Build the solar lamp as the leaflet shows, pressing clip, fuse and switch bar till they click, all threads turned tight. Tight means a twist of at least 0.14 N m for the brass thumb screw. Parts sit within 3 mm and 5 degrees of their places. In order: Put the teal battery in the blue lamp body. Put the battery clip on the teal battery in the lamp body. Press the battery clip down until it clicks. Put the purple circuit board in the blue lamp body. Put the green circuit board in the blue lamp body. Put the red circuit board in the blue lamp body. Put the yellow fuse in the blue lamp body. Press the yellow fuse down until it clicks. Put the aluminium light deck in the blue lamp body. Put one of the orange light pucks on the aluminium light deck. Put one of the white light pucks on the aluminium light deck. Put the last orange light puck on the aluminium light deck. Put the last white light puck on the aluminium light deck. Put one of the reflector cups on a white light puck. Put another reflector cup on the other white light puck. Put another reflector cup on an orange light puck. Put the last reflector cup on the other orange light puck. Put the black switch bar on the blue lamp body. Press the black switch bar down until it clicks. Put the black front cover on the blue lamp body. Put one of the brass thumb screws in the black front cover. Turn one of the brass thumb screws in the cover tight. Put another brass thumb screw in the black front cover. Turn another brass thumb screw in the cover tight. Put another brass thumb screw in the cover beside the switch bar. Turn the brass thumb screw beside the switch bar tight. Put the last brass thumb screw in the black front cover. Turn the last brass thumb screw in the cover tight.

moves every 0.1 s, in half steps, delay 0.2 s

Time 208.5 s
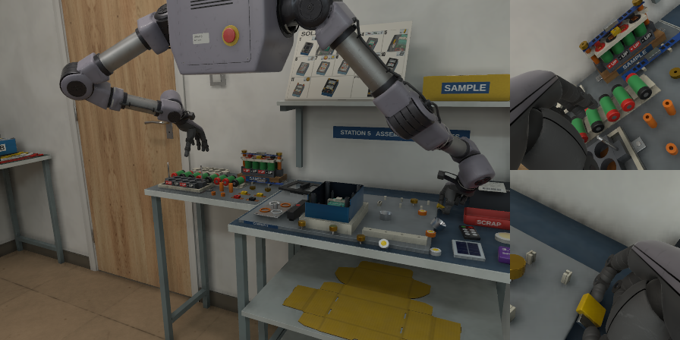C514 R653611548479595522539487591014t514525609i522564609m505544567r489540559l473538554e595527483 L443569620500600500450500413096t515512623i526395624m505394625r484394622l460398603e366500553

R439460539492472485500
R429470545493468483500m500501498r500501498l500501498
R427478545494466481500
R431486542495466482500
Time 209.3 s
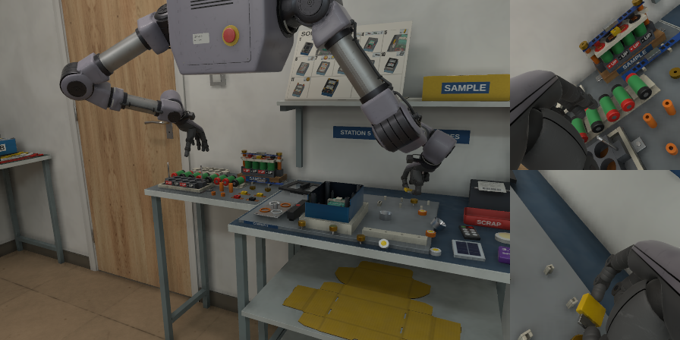C514 R628601563497600509495491599014t514525609i522564609m505545563r488542556l472539551e581534477 L443569620500600500450500413096t515512623i526395624m505394625r484394622l460398603e366500553

R428512543501466480500
R429512541503468481500
R430512544503468481500
R431516542503466479500
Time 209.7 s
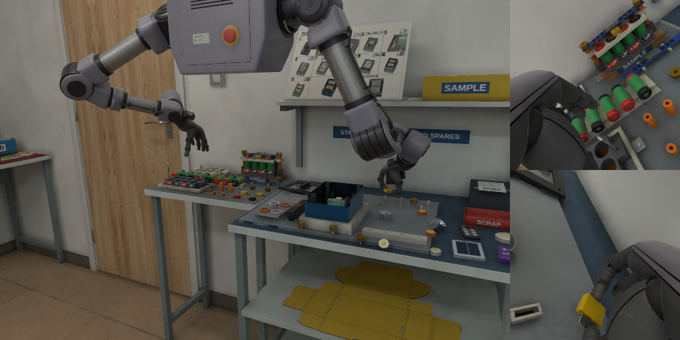C514 R614603572509599510471493595014t514525609i522564609m505545563r488542556l472539551e570541483 L443569620500600500450500413096t515512623i526395624m505394625r484394622l460398603e366500553

R429516541505466480500
R430518539507468481500
R437518534506470483500
R463514522503482490500
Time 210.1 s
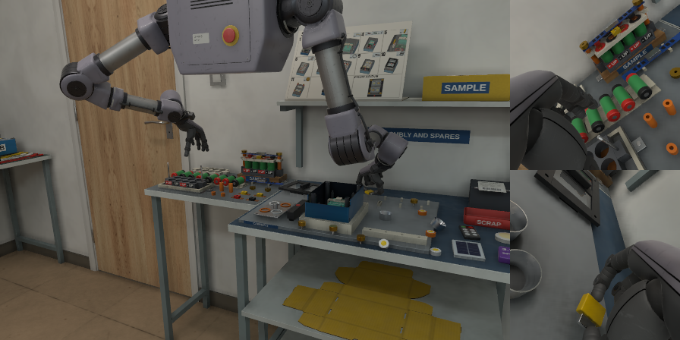C514 R600606580520597517448495585014t514525609i522564609m505545563r488542556l472539551e557546491 L443569620500600500450500413096t515512623i526395624m505394625r484394622l460398603e366500553

R487504509
R502500501500498500500
hold
hold
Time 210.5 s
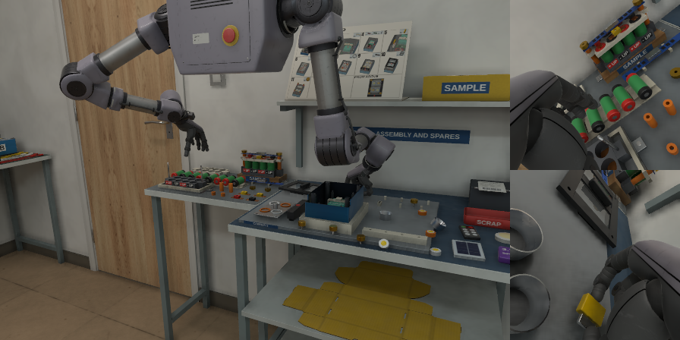C514 R595608583522595520441497581014t514525609i522564609m505545563r488542556l472539551e552546494 L443569620500600500450500413096t515512623i526395624m505394625r484394622l460398603e366500553

R500500500500502500500
R500500500495508497500
R498502499491514496500
R496504503489518495500
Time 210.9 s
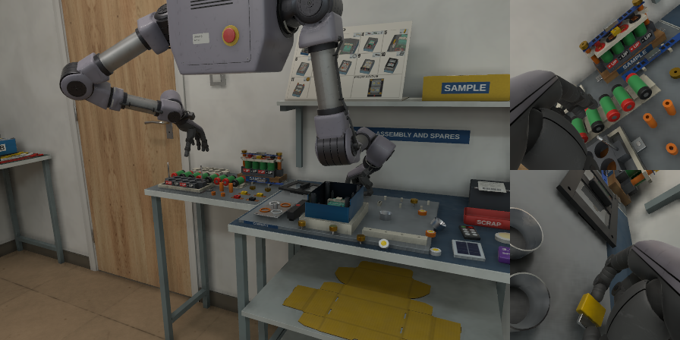C514 R596608583523595519442498582014t514525609i522564609m505545563r488542556l472539551e552547494 L443569620500600500450500413096t515512623i526395624m505394625r484394622l460398603e366500553

R497504501489518495500
R499506502493512496500t503505498i500495499m500500499r500501500l500501500
R500510500
R500512500
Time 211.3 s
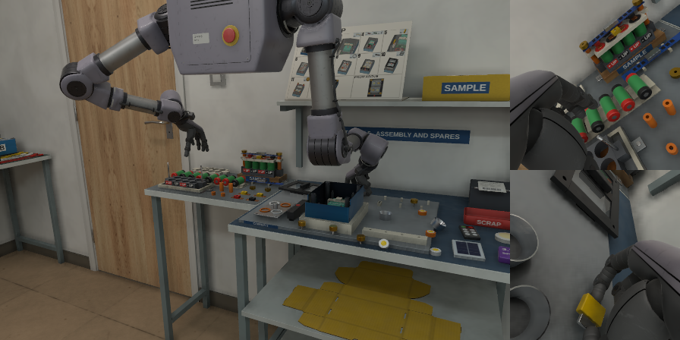C514 R595609583528596509452505587014t515525609i522564609m505545563r488542556l472540551e546547497 L443569620500600500450500413096t515512623i526395624m505394625r484394622l460398603e366500553

R500510500
hold
R500500500
hold
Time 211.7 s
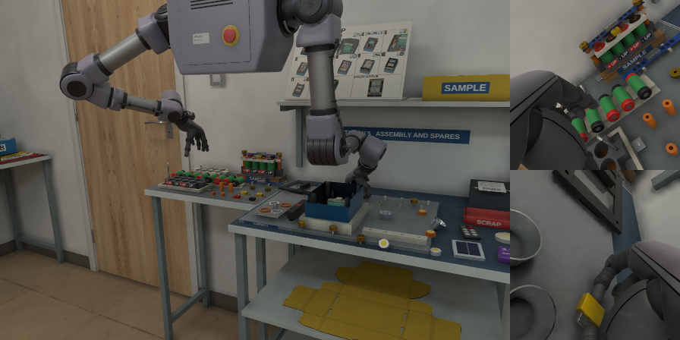C514 R595610583528596509452505588015t516525609i522564610m505545562r488543556l472540551e546547498 L443569620500600500450500413096t515512623i526395624m505394625r484394622l460398603e366500553

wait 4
Rt501505498i500496499
Rt500502499i500498499
Rt500499500i500501500
hold
Rt500499500i500501500
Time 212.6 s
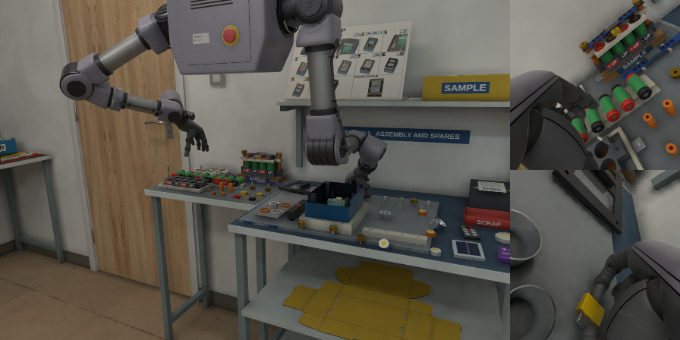C514 R595610583528596509452505588015t516525609i522564610m505545562r488543556l472540551e546547498 L443569620500600500450500413096t515512623i526395624m505394625r484394622l460398603e366500553

Rt500498500i500502500
Rt500497500i500503500
Rt500495499i501508500m500499502r500499502l500499502
Rt500497499i501509500m500499506r500499505l500499504
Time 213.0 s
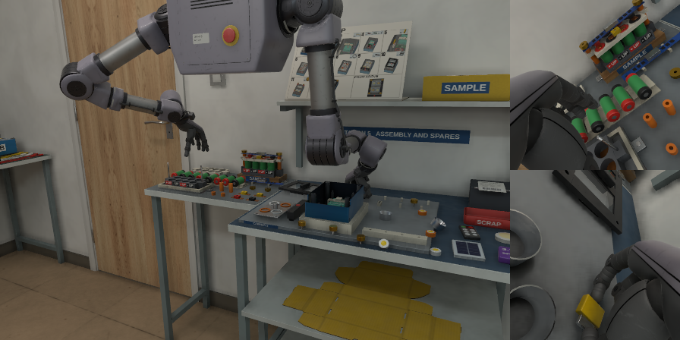C514 R595610583528596509452506588017t516523609i523565609m505545562r488543556l472540551e546547498 L443569620500600500450500413096t515512623i526395624m505394625r484394622l460398603e366500553

R498500499t500500499i501508500m500500507r500499505l500499504
Rt500501500i501506500m500501507r500499505l500499505
Rm500500506r500499505l500499504
Ri500502501r500499504l500499504
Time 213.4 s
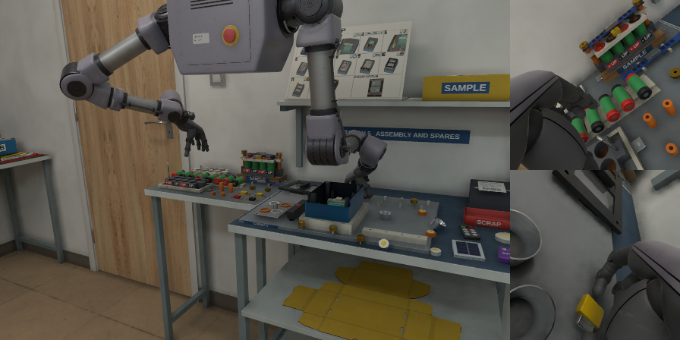C514 R595610583528596509452505588024t516520608i523574609m505544568r488542561l473539555e546547498 L443569620500600500450500413096t515512623i526395624m505394625r484394622l460398603e366500553

Ri500500501m500499503r500499503l500499502
Ri500499501
R500500500i500499501m500500501
R500478500i500499501
R500452500i500498501
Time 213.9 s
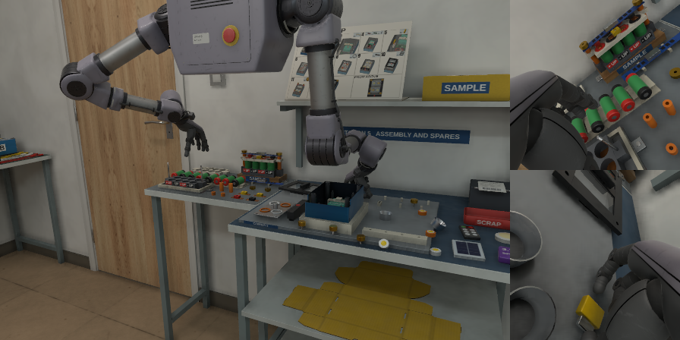C514 R595610583528596509452505588024t516520608i523575609m505543574r489540566l473538559e546547498 L443569620500600500450500413096t515512623i526395624m505394625r484394622l460398603e366500553

R502454501i500498500
hold
hold
R500500500
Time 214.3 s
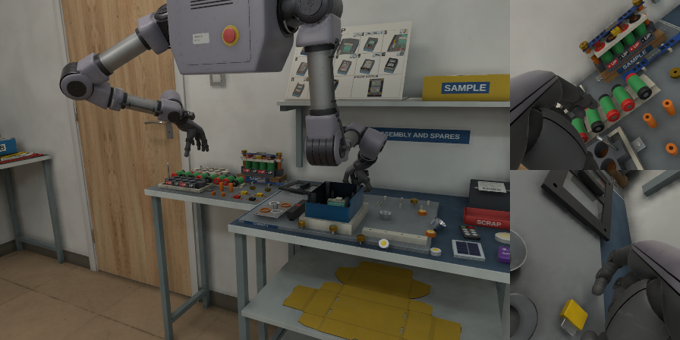C514 R595603583528596509452505588023t516520608i523573610m505543574r489540566l473538559e546547497 L443569620500600500450500413096t515512623i526395624m505394625r484394622l460398603e366500553

hold
B500506500
B500520500
B499536500
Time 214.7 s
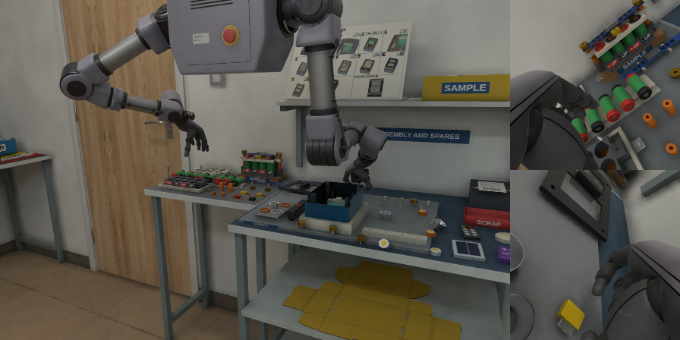C514 R595603583528596509452506588023t516520608i523572610m505543574r489540566l473538559e545547497 L443569620500600500450500413096t515512623i526395624m505394625r484394622l460398603e366500553

B499550500
B499557500
B499558500
B499554500
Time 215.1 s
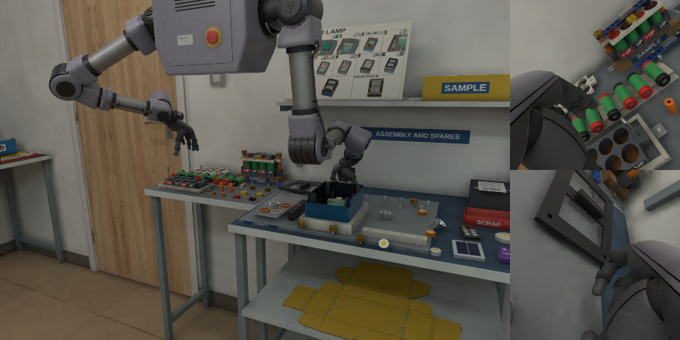C514 R579603592528596509452505588023t516520608i523572610m505543574r489540566l473538559e530547506 L427569629500600500450500413096t515512623i526395624m505394625r484394622l460398603e350500562

B499543500
B499529500
B499512500
hold
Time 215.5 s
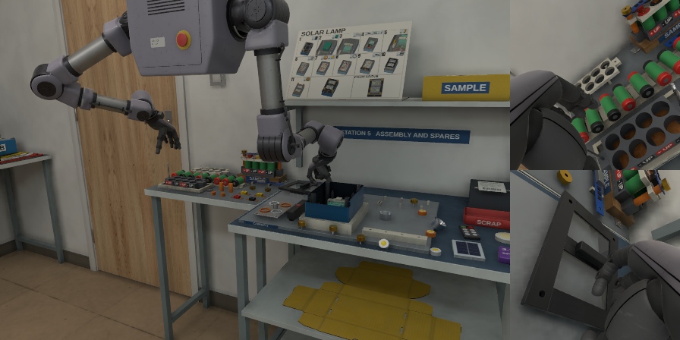C514 R561603601528596509452505588023t516520608i523572610m505543574r489540566l473538559e513547515 L410569638500600500450500413096t515512623i526395624m505394625r484394622l460398603e334500571

hold
hold
hold
hold
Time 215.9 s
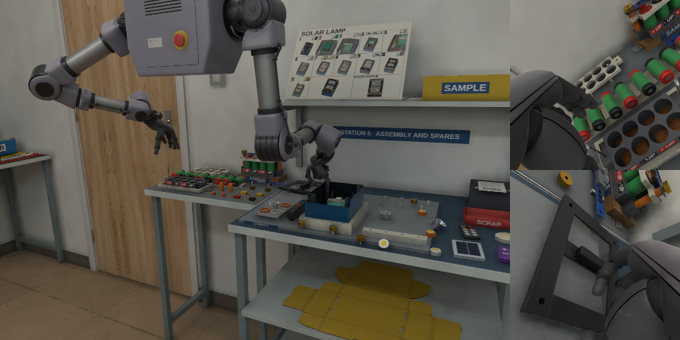C514 R562603601528596509452506588023t516520608i523572610m505543574r489540566l473538559e513547515 L410569638500600500450500413096t515512623i526395624m505394625r484394622l460398603e333500571

hold
R510498494504514495500
R517498488507528490500
R520500483508536488500
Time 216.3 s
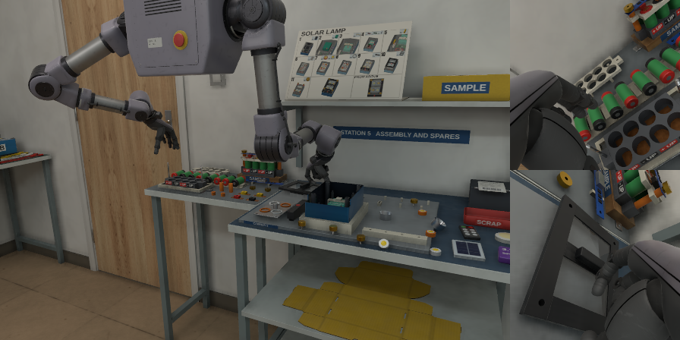C514 R563603601529595509455505589023t516520608i523572610m505543574r489540566l473538559e512547514 L410569638500600500450500413096t515512623i526395624m505394625r484394622l460398603e333500571

R520500485508538488500
R522498486508536488500
R522498486507536486500
R522498486505536485500
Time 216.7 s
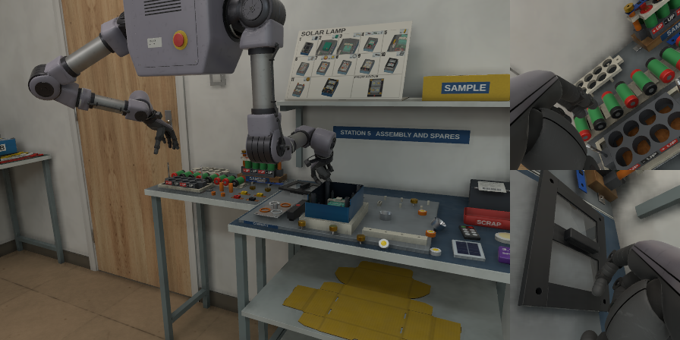C514 R567602597538592506479502598023t516520608i523572610m505543574r489540566l473538559e506547510 L410569638500600500450500413096t515512623i526395624m505394625r484394622l460398603e333500571

R520500485505538485500
R522500486505538485500
R522500486503536486500
R523498489501536485500
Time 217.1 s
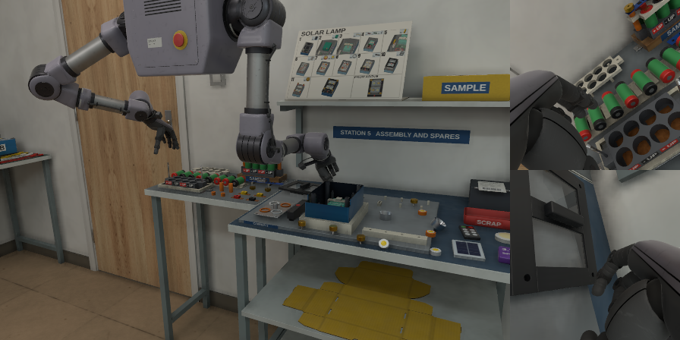C514 R572602594548588498505499600023t516520608i523572610m505543574r489540566l473538559e499547510 L410569638500600500450500413096t515512623i526395624m505394625r484394622l460398603e333500571

R523498489501536485500
R521498488501536485500
R524498487499536484500
R523498489499536484500
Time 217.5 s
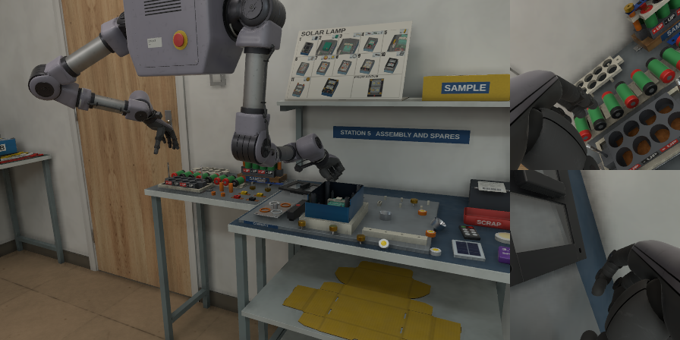C514 R577602591554583486530497595023t516520608i523572610m505543574r489540566l473538559e497547513 L410569638500600500450500413096t515512623i526395624m505394625r484394622l460398603e333500571

R523500489499536484500
R523500489496536485500
R526498488496538485500
R525498490495538487500
